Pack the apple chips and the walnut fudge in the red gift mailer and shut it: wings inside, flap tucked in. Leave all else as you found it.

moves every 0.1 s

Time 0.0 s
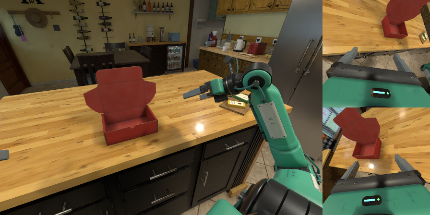C531 R532565375430553547570536562110e616612323 L404568302521564574593463505110e357599207 E461531

R500499498 L500499499
R500497498 L500497499
R500491499e500491500 L500491498e500493500
R500483499e500483500 L500484498e500485499
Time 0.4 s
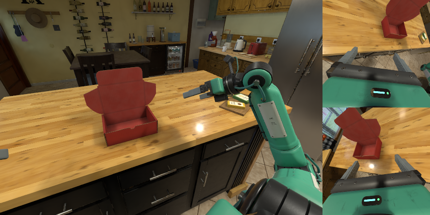C531 R532565375430553547570536562110e616613323 L404568302521564574593463505110e357600208 E461531

R500476498e500477501 L500478498e500479500
R500473498e501474503 L500473498e499476503
R500475499e501475502 L500475499e500477502
R500477499e501478500 L500478499e500479501
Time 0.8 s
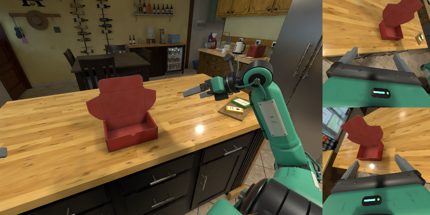C531 R532563375430553547570536562110e617612324 L404567302521564574593463505110e356599208 E461531

R500478498e500478500 L500478498e500480500
R500477498e500478500 L500478498e500479500
R500477498e500478500 L501478498e500479500
R500478499e500479500 L500478499e500479500
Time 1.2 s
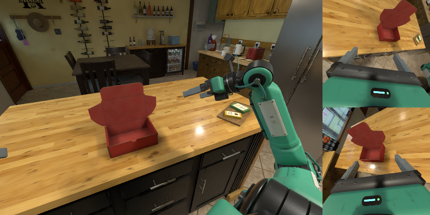C531 R532563375430553547570536562110e617612324 L404566302521564574593463505110e356599208 E461531

R500481499e500481499 L500481499e501481499
R500486499e499486497 L500486498e501485497
R500492498e500493497 L500493498
hold
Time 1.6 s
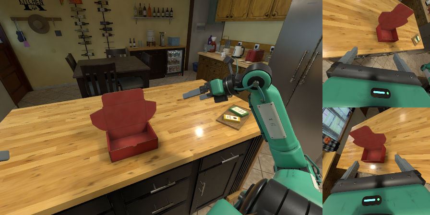C531 R532565375430553547570536562110e616613323 L404569302521564574593463505110e357600207 E461531

R500499498
hold
hold
E501501
E516506
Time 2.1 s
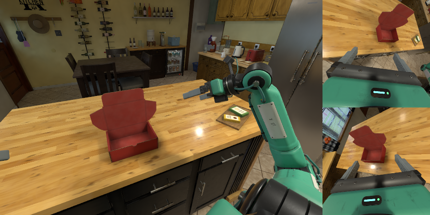C531 R532565375430553547570536562110e616613323 L404568302521564574593463505110e357599207 E461531

E543517
E570527
E580531
E567525
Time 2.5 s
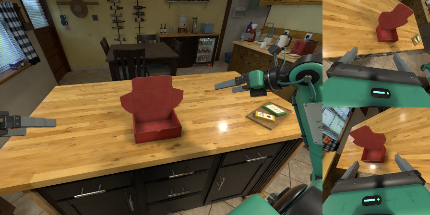C536 R566563364443553563582536544110e636610294 L425566323538564567592463483110e356597243 E475536

hold
hold
hold
hold
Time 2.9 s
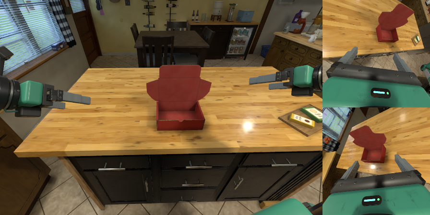C539 R585562354452553570588536532110e644609275 L439565333547564561588463471110e360596263 E483539

hold
hold
hold
B501497496
B505487484
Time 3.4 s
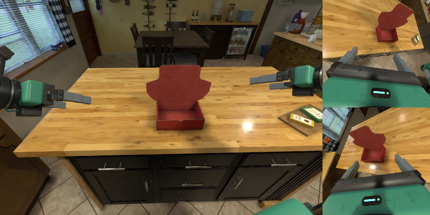C539 R585561354453553570588536532110e644609275 L439565333547564561588463470110e360596262 E483539

B510473468
B514460453
B516451444
B516449441
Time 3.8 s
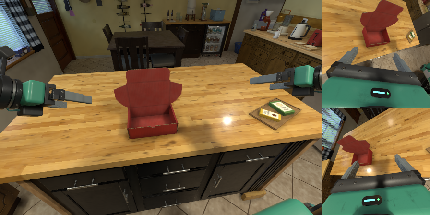C539 R585562354453554570588537531110e640609275 L439565333547564561588463470110e357596258 E483539

B515453445
B512462454
B508476470
B504490487
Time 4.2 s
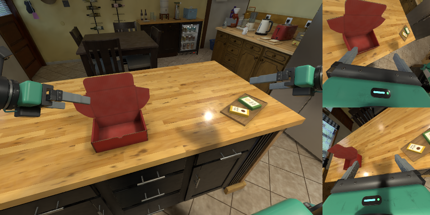C539 R584562353452553570587537532110e641609274 L438565332547564561588464471110e357596261 E483539

hold
hold
hold
hold
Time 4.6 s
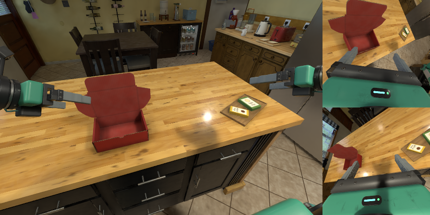C539 R585562353453553570588536532110e644609275 L439565333547564561588463471110e360596263 E483539

hold
hold
hold
hold
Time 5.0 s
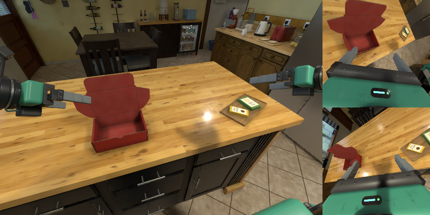C539 R585562353453553570588536532110e644609274 L439565333547564561588463471110e360596263 E483539

hold
R513510514501500498500
R525521530502500496500
R529526536502499495500
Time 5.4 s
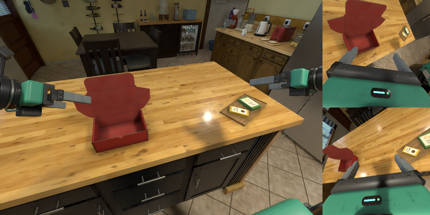C539 R592568362454554571589533533110e643612273 L439565333547564561588463471110e360596263 E483539

R529525536503499494500
R529526535503500494500
R529526534502500495500
R528526534502500495500
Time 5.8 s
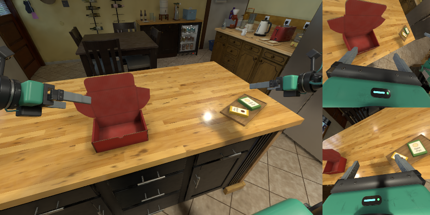C539 R605579378457555572590525535110e642613272 L439565333547564561588463471110e360596263 E483539

R528527534502500494500
R528527534502500494500
R528527533502501494500
R528528533502501495500
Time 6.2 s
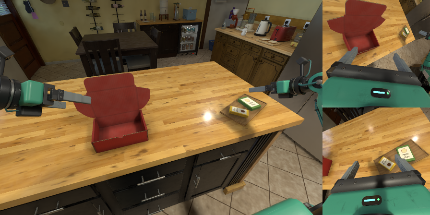C539 R617592393462557573592516535110e642612274 L439565333547564561588463471110e360596263 E483539

R528528533502500495500
R527528533502500494500
R527528533502500494500
R527529532502500494500
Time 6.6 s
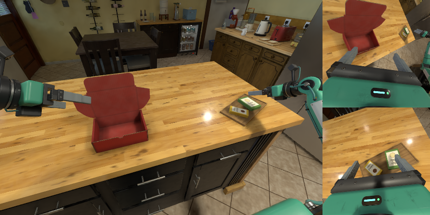C539 R629605408466558574593508537110e642609280 L439565333547564561588463471110e360596263 E483539

R527529532502500494500
R526530532501500495500e489497527
R524528530501500495500e486499529
R514517518e490500519
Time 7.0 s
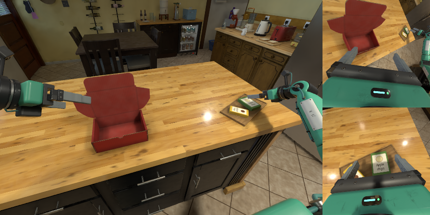C539 R640618422469559575593501537110e638607291 L439565333547564561588463471110e359596263 E483539

hold
R500497498
R500497498
R499501501499500499494
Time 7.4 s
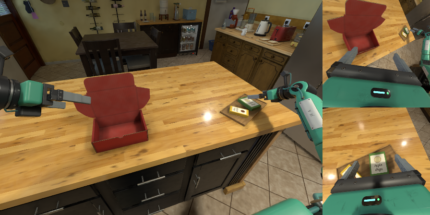C539 R641618422470559575593500537110e637607292 L439565333547564561588463471110e360596263 E483539

R494513512494500497500
R489525523490500495500
R488529524489499495497
R489527519491499497500
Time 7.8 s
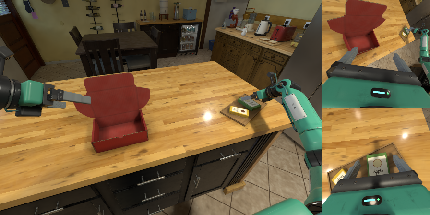C539 R637630431473571565592500538101e632604303 L439565333547564561588463471110e360596262 E483539

R492523513495500498500
R494519509498500498500
R497510504
R498502500
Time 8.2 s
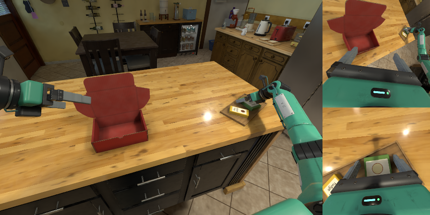C539 R635637435474573563592500538101e626604310 L439565333547564561588463471110e360596263 E483539

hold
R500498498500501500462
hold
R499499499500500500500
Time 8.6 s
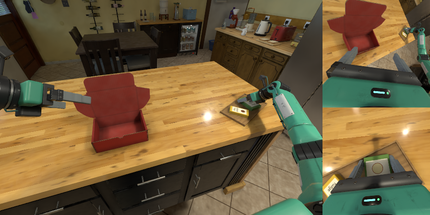C539 R635637435474573563593500538074e626604310 L439565333547564561588463471110e360596263 E483539

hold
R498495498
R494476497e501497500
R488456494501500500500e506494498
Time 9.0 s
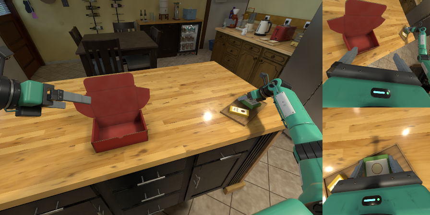C539 R633630435474573563593500538073e626604310 L439565333547564561588463471110e359596262 E483539

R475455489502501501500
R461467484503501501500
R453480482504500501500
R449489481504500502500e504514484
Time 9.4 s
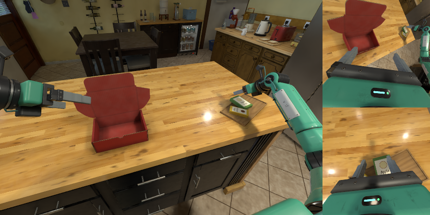C539 R616618428474570567593499537063e632605303 L439565333547564561588463471110e360596263 E483539

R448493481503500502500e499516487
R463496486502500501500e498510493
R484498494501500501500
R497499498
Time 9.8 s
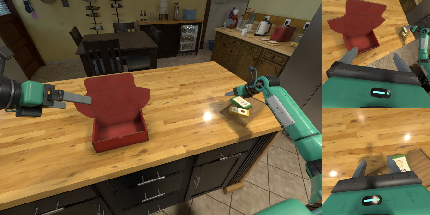C539 R604617424474568569593500536063e632609299 L439565333547564561588463471110e360596263 E483539

hold
R502499498500500500540
R514498497502499501540
R529498496504497502540
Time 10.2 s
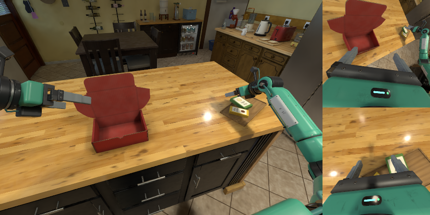C539 R609617424472566569593500537099e634609297 L439565333547564561588463471110e360596263 E483539

R537499495505496502521
R537499495505496502500
R536499495505496502500
R533499496505497502500e501502496
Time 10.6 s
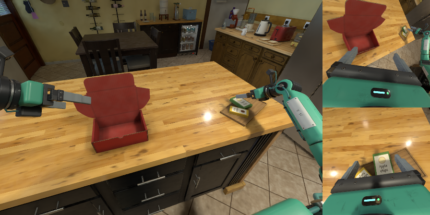C539 R625617422466560572590500543109e637608293 L439565333547564561588463471110e360596263 E483539

R521499497e499502500
Re498501502
hold
hold
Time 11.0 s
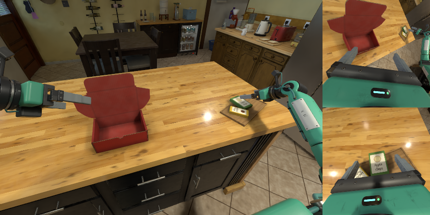C539 R628618422465559573590500543109e637609292 L439565333547564561588463471110e360596263 E483539

hold
hold
R499498497
R499497497
hold
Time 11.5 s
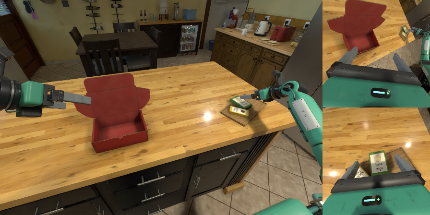C539 R628618422465559573590500543109e637609292 L439565333547564561588463471110e360596263 E483539

hold
hold
R492513512494498497495
R486527524489497494492
R485529527489498494500
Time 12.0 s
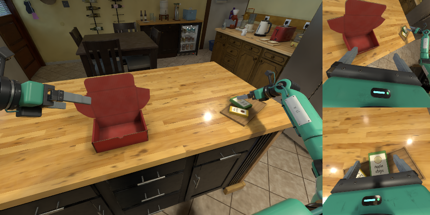C539 R625624427466566567589500545101e633607300 L439565333547564561588463471110e359596263 E483539

R487527522492499495500
R490523515495499497500
R493520508
R496511503
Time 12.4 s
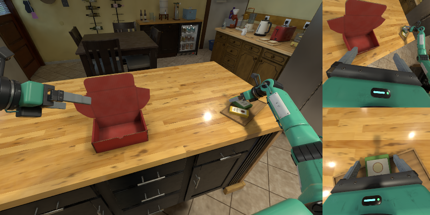C539 R621635435468573560588500547101e625606310 L439565333547564561588463471110e360596262 E483539

hold
hold
R499499499500500500462
hold
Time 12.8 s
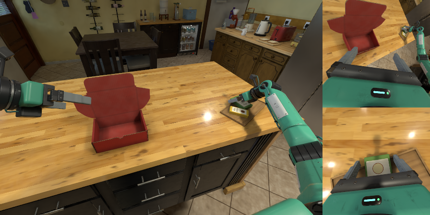C539 R621636435468573560588500547100e625606310 L439565333547564561588463471110e360596262 E483539

hold
hold
R499494498
R495475496e501497501
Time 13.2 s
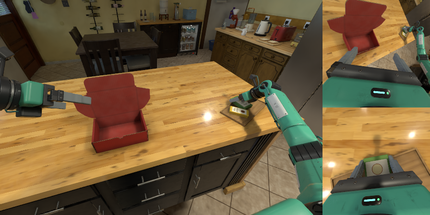C539 R621636435468573560588500547073e625606310 L439565333547564561588463471110e360596262 E483539

R488456494501501500500
R475456489502501500500
R462467483503501501500
R453480480503501502500
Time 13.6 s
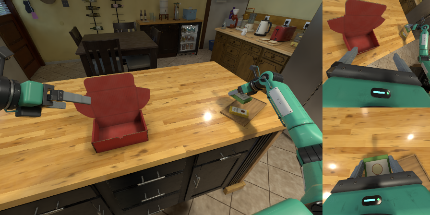C539 R611619431469571563589499545073e629605307 L439565333547564561588463471110e360596263 E483539

R450489479504501502500e501515487
R448493479504502502500
R448494479504502502500
R448493479503501502500
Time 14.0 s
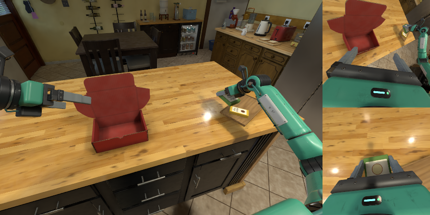C539 R588616423469567568590499543073e630611301 L439565333547564561588463471110e360596263 E483539

R448493479503501502500
R448493479503501502500e486517501
R448494478503501502500e482519503
R448494479503502501500
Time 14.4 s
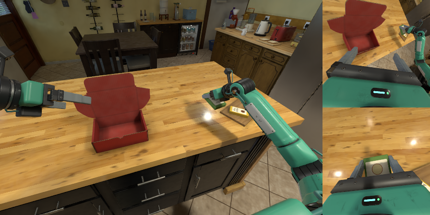C539 R566614414468563571591500541073e625617300 L439565333547564561588463471110e360596263 E483539

R448494479503502501500
R448495479502501501500
R448495479502501501500
R448496479501501501500
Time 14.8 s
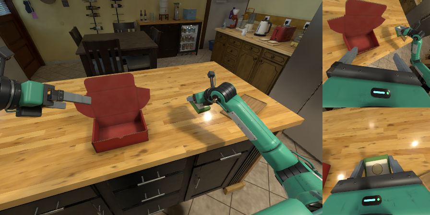C539 R543612405469560574592500538073e615624304 L439565333547564561588463471110e360596263 E483539

R448496480501501501500
R448497480
R448497480500501500500
R448497480499502500500
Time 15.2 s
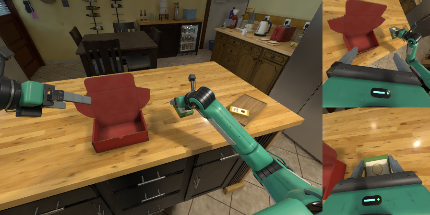C539 R521611397470559575593500537073e600630310 L439565333547564561588463471110e360596263 E483539

R448498480498502500500e452511514
R447499480498501500500e460500519
R447499481498501499500e475481529
R449499482498501499500e481469534
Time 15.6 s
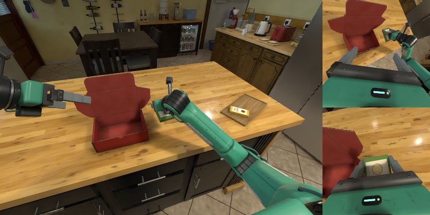C539 R497611389473561574594500534073e584629320 L439565333547564561588463471110e360596263 E483539

R449500483497501499500e475469532
R448501483496501499500e466473528
R447501483496501499500e459478523
R447501484497502499500e455480518
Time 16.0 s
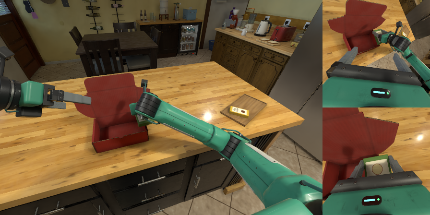C539 R474612382476565572595500532073e570617332 L439565333547564561588463471110e360596263 E483539

R447501485497502499500e455474518
R447502486496501500500e457466519
R452502488496501500500e460465516
R471501492e474477508
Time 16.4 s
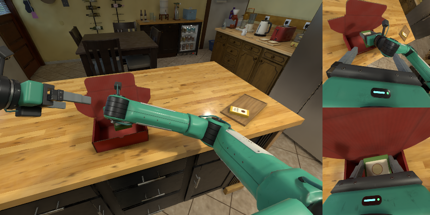C539 R452613377479569570596500529073e552604340 L439565333547564561588463471110e360596263 E483539

R492499496499500500500
R502499499
hold
R501503501
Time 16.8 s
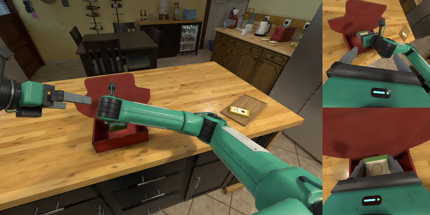C539 R449614376479569569596500529073e549602340 L439565333547564561588463471110e360596263 E483539

R500518505498500499500e504490505
R499535509496500499500e507481509
R501541510496500499500e506482508
R502540506e503498501
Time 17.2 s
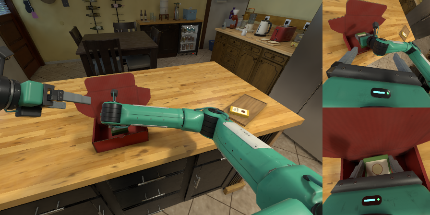C539 R448626379481572566596500528073e552596343 L439565333547564561588463471110e360596263 E483539

R502532502e501508497
R501524499500500500518
R501511499
R501503499
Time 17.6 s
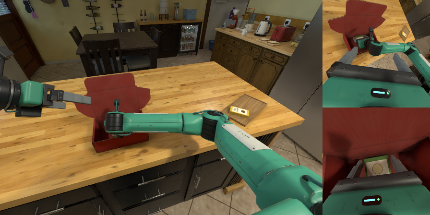C539 R449637380481573566596499528091e552599341 L439565333547564561588463471110e360596263 E483539

hold
R502496498
R504478489501500501500
R507459481503500501500
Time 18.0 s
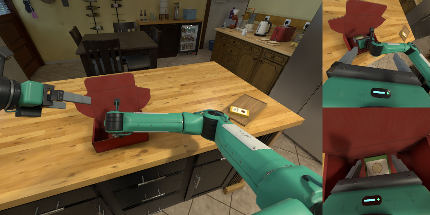C539 R449634378481572566596500528091e553598342 L439565333547564561588463471110e360596262 E483539

R512451478504499502500
R519453480504499502500
R531461488504497501500
R541471496503495501500
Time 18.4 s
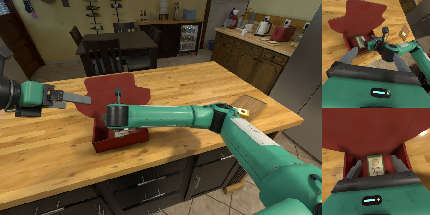C539 R457615371477568570595500531091e561592345 L439565333547564561588463470110e361596263 E483539

R549482503503494501500e556490499
R552491508503494502500e563491494
R552496511503493502500
R552498512502493501500
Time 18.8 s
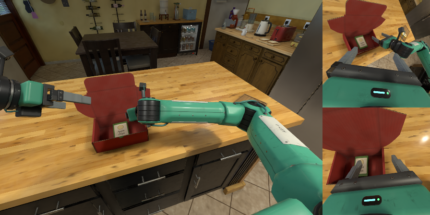C539 R478610373469564570592501540091e587588342 L439565333547564561588463470110e360596263 E483539

R552499511502493501500
R552499511503493501500
R552499511503493501500e560488469
R551500511502493501500e556483467
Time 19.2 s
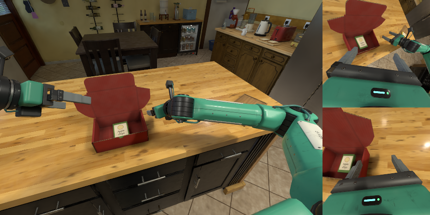C539 R501610378460561569587501550091e614585330 L439565333547564561588463470110e360596263 E483539

R551501511501493500500
R551500511501493500500
R551501510501493501500
R552501510501493501500
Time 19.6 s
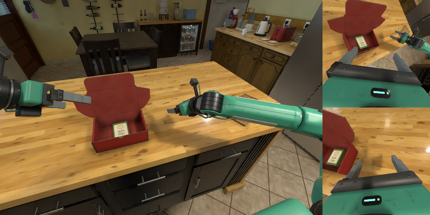C539 R523610383452559565581501559091e635577313 L439565333547564561588463471110e360596263 E483539

R551501510501493500500
R551502510501493500500
R551503510501492500500
R551503510501492500500
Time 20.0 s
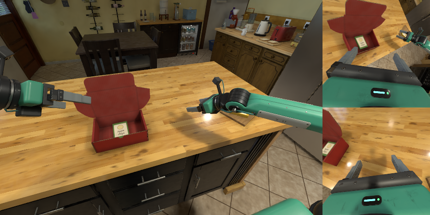C539 R545612388445558560574500567091e647569296 L439565333547564561588463471110e360596263 E483539

R550502510500493500500
R550503510500493500500
R550503509500493500500
R550504509500493499500
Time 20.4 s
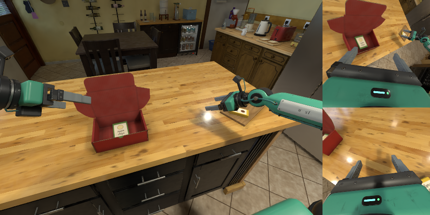C539 R568613393439558554567501574091e652565287 L439565333547564561588463471110e360596263 E483539

R550503509501492500500
R549503509500492500500
R550503509500493500500
R549503509500493499500
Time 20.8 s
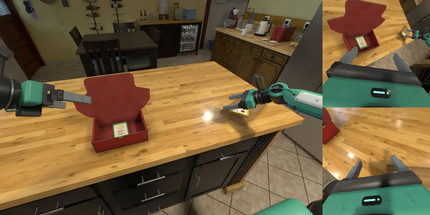C539 R590615398433558547558501581091e653564284 L439565333547564561588463471110e360596263 E483539

R550504509500493499500
R550504509500493499500
R549504509500493499500e493508518
R546504508500493499500e490508520
